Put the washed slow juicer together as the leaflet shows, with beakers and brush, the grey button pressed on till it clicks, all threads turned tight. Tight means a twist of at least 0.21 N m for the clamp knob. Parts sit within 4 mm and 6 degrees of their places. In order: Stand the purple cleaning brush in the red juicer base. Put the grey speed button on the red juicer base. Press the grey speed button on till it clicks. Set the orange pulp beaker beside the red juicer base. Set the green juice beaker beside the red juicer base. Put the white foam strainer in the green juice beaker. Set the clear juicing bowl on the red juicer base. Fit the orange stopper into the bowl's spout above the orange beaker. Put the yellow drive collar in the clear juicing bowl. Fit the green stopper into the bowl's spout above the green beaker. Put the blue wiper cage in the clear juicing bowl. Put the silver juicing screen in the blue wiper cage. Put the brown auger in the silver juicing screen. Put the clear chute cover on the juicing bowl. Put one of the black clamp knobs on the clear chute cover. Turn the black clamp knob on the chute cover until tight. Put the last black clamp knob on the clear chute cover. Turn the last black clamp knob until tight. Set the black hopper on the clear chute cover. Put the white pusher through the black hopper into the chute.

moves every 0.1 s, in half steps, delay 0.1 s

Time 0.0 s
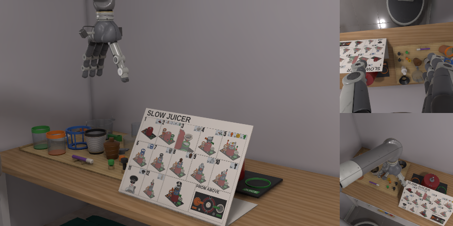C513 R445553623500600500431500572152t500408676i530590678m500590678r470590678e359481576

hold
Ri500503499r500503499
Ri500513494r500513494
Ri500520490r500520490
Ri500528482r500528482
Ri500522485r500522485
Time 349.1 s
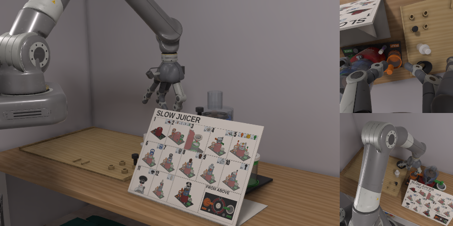C513 R493594653501600502437499577042t500466675i530624657m500532678r470616664e430458615

R398576517500474502500r500505496e480512524
R399578505500474502500
R410576499500478500500
R428574495500484500500r500505496
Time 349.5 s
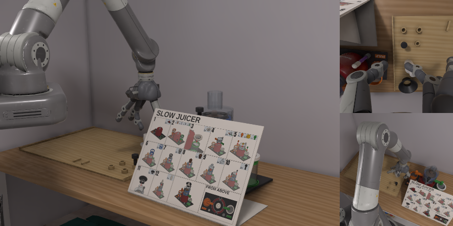C513 R471611655500600501423500564042t500466675i530624657m500532678r470620661e427461621

R450564493500490500500r500504496
R471552494500494502500
R486540497r500504496
R497530497r500503497
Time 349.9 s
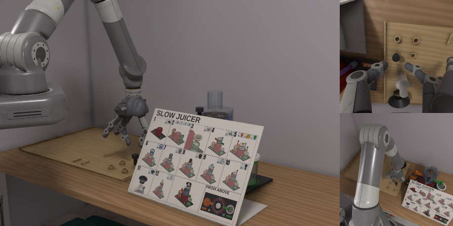C513 R463624654499600500420500560042t500466675i530625657m500532678r470621661e429467625

R500516500
R500506500
Rr500503497
hold
Rr500503497
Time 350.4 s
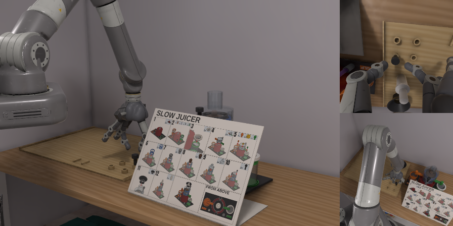C513 R464626654499600500420499560042t500466675i530625657m500532678r470618662e431468626

Rr500503497
Rr500503497
Rr500507494
hold
R500508498r500507494
R502516498500500498500
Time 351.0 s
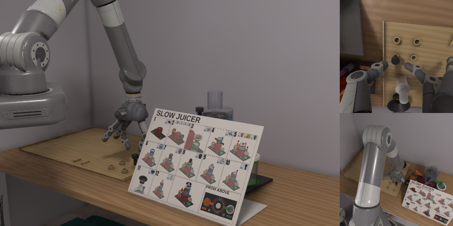C513 R464627654499600500420499560042t500466675i530624657m500532678r470624657e431468626

R502526498
R500532498
R500526498
R500516498
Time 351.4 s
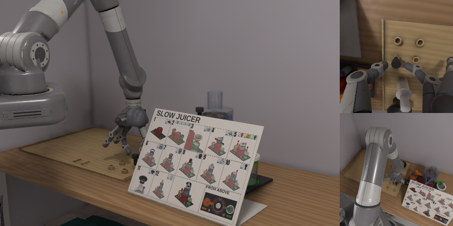C513 R464633654500600500420500560042t500466675i530624657m500532678r470625657e434473628

hold
R500502500
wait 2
Rt500503500m500496500
Rt500511500m500489500
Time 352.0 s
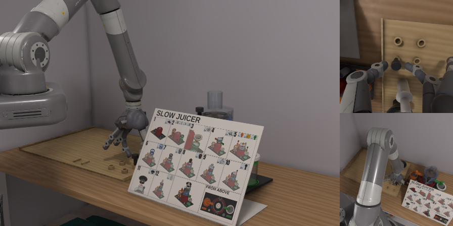C513 R464634654500600500420500560042t500466675i530625657m500532678r470625657e434473629

Rm500489500
Rt500511500m500489500
Rt500500501m500498500
Rt500504499i500497503m500491497r500498502
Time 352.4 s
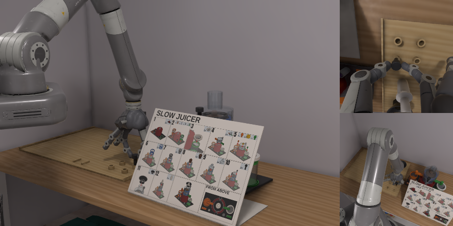C513 R464633654500600500420500560024t500475676i530625657m500522679r470625657e434473629

Rt500509496i500493506m500483493r500494505
Rt500513494i500493506m500479491r500490508
Rt500513495i500492506m500481492
Rt500514495i500492506m500479492r500492506
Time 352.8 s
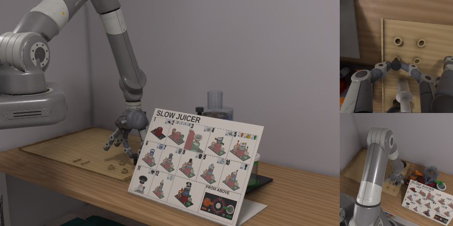C513 R464634654500600500420500560021t500476675i530618663m500521677r470616664e434473629

Ri500492506r500492505
Ri500492505r500492505
Ri500492505r500492505
R500498500i500492505r500492505
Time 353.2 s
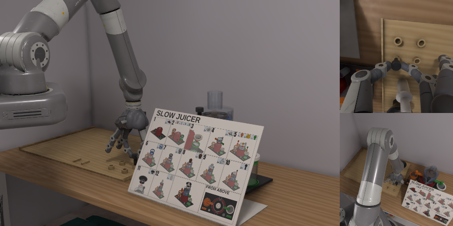C513 R464634654500600500420500560021t500476675i530609669m500521677r470608669e434473629

R500488500t500513496i500492505r500492505
R500474498i500492504r500493504e483480492
R502452500e474466486
R509432506e470458477
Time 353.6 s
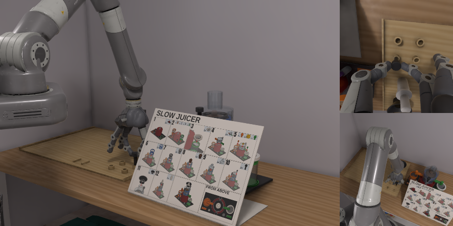C513 R464630653500600500420500560021t500476675i530599674m500520677r470600675e431469627

R533418519500498500500i500496502r500498501e475460474
R557414531500496500500e487470477
R582418538500494500500e504484482
R596426539500494500500e519500490
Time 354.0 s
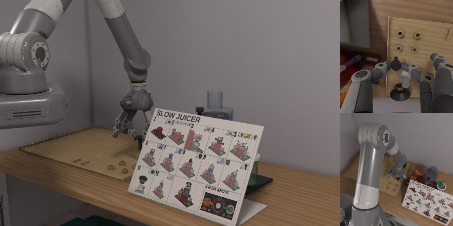C513 R476609660500600501418500557021t500476675i530595676m500521677r470598676e428462621

R603434534498494500500
R607438527500492500500
R609438517500492500500
R609436507500492500500
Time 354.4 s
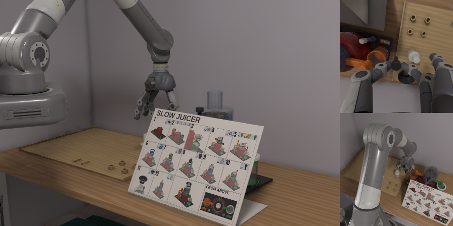C513 R499595666500600500415500552021t500476675i530594677m500521677r470597676e436465619

R609436499500492500500e543520489
R609436489500492498500e544522487
R607436478500492498500e547520481
R605436467502494500500e552522478
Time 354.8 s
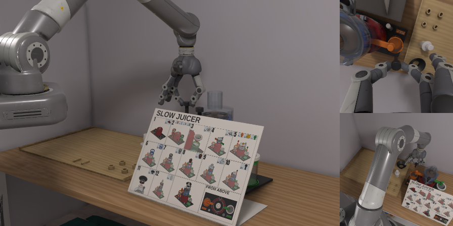C513 R520582664500600500412500548021t500476675i530594677m500521677r470597676e447469616

R601440460502494500500
R596446455500494498500
R581460454500496498500
R566474459500498500500
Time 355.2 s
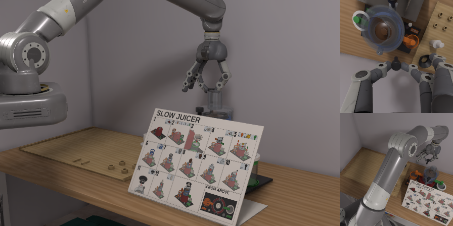C513 R542569655500600501410500543021t500476675i530594677m500521677r470597676e458475610

R548492469500498500500
R531506480
R515518489
R503522497
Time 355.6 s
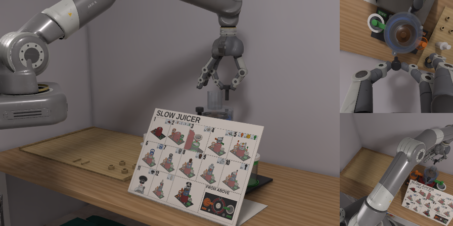C513 R551569649500600501409499542021t500476675i530594677m500520677r470597676e464479608

R500518498
R500508500
hold
hold
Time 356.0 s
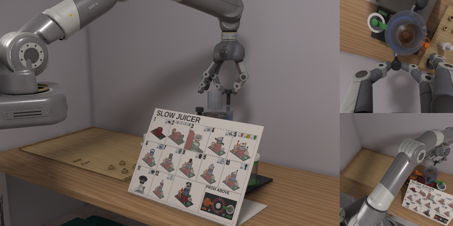C513 R551572649500600501409499542021t500476675i530594677m500521677r470597676e464480608

hold
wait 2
R502502500
R502506500498500500500
R502510500
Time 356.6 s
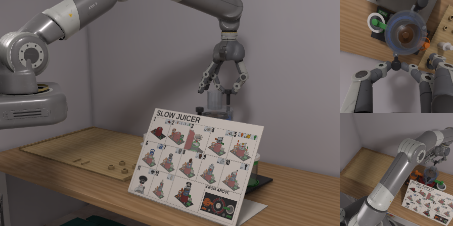C513 R551572649500600501409500542021t500476675i530594677m500521677r470597676e464481609

R500510500
R498510498
R498510498
R500510500
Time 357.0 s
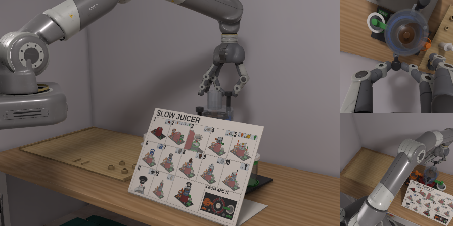C513 R551575649500600500409500542021t500476675i530594677m500521677r470597676e464481609

R502510500
R500510500
R500510500
R500510500
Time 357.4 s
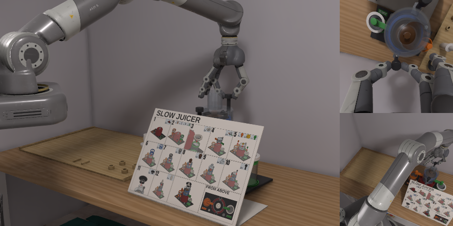C513 R551577649500600500409500542021t500476675i530594677m500521677r470597676e465482609

R500510500
R500510500
R500510500
R500510500
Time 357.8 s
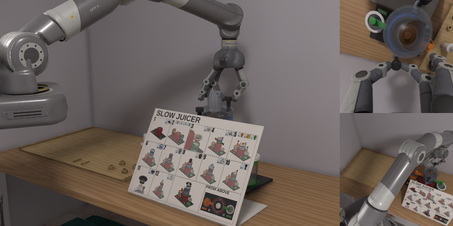C513 R551579649500600500409500542021t500476675i530594677m500521677r470597676e465483609

R498510500
hold
hold
R500498498
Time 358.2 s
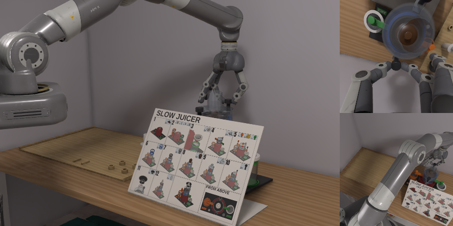C513 R551581649500600500409500543021t500476675i530594677m500520677r470597676e465483609

hold
R500498498500504500500
R500498500500528500500m500480493r500499500
R500498500500556500500e492506517
R500498500500566500500
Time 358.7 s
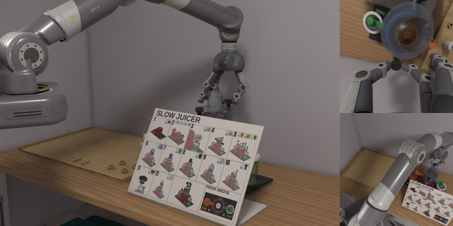C513 R551581649500600500417500556021t500476675i530594677m500521678r470597676e465484611

R498498502500568500500r500498500
R498498500500568500500
R500498498500562500500
R500498498500538500500
